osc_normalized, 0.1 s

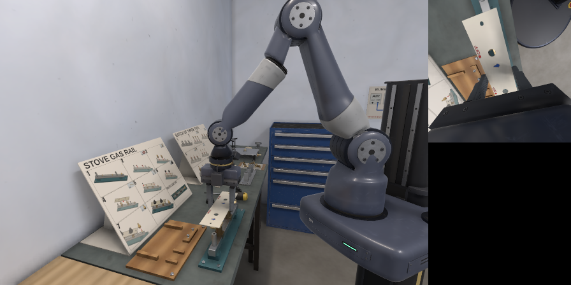R 394 -172 119, 1 0 -100, -76 65 -1, 56. Base. Camera 631 390 438, -36 -91 -20, -93 37 -2

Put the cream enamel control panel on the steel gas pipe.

[-0.015, 0.004, -0.008, 0.000, 0.000, 0.000, 0.10, 0.000, 0.000, 0.000]
